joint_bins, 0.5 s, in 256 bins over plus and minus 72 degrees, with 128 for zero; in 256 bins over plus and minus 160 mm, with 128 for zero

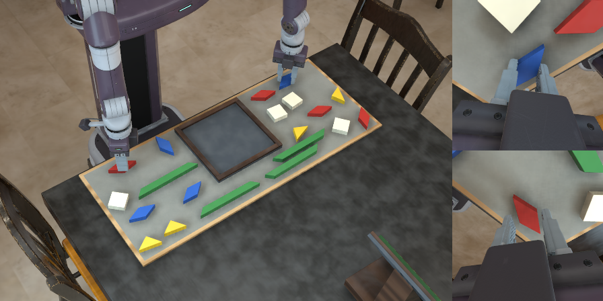R joints 17 42 25 103 1 11 -76, 394 -291 50, 0 0 -100, 85 -53 0, 41. L joints 17 39 34 98 0 9 -66, 382 286 33, 0 0 -100, -76 -65 0, 30. Torso joints 727. Base. Camera 1433 -733 1488, -50 38 -78, 58 82 3

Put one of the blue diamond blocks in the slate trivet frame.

128 128 128 128 128 128 128 112 126 121 126 133 128 132 129 66 128 128 128 128
